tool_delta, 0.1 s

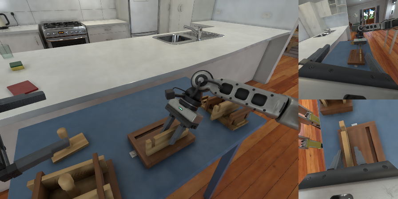R 63 380 329, -48 83 -30, -53 0 85, 36. L -193 190 208, 72 7 69, 62 38 -69, 110. Base. Camera 445, 0 57 82, 100 0 0

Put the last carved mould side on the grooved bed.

R506500491 L500500500 B500500500
